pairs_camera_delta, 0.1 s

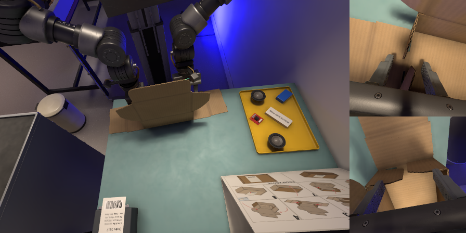R -149 -53 720, 9 48 87, -16 -86 49, 88. L 63 -76 748, 15 80 58, -98 19 0, 52. Base. Camera 1522, -9 -49 -87

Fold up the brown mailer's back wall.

R: position x=+0 y=+4 z=+6 rotation rx=+0.2 ry=+0.0 rz=+0.0 | L: position x=+7 y=+20 z=+14 rotation rx=-0.1 ry=-0.3 rz=-0.1
